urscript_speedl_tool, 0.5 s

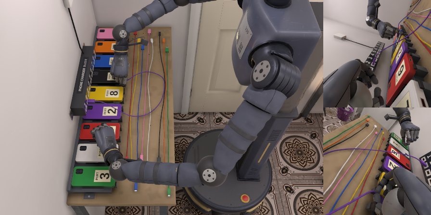R -161 1096 914, 0 100 0, -7 0 -100, 0, tips 17 39 107, 19 52 108, 7 43 69, -10 41 61, -21 40 55. L -245 1064 617, -63 64 44, -5 53 -85, 1, tips 17 -35 106, 18 -58 108, 6 -43 74, -10 -40 66, -21 -39 59. Base. Camera 1144, 0 82 58, 100 0 0

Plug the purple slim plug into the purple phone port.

speedl(in_tool([-0.048, -0.059, 0.000, -0.01, 0.01, 0.45]), a=5) # right
rq_move(255) # right
set_thumb([0.000, 0.000, 0.000]) # right
set_index([0.000, 0.000, 0.000]) # right
set_middle([0.000, 0.000, 0.000]) # right
set_ring([0.000, 0.000, 0.000]) # right
set_little([0.000, 0.000, 0.000]) # right
speedl(in_tool([0.000, 0.000, 0.000, 0.00, 0.00, 0.00]), a=5) # left
rq_move(254) # left
set_thumb([0.000, 0.000, 0.000]) # left
set_index([0.000, 0.000, 0.000]) # left
set_middle([0.000, 0.000, 0.000]) # left
set_ring([0.000, 0.000, 0.000]) # left
set_little([0.000, 0.000, 0.000]) # left
set_base([0.000, 0.000, 0.000])
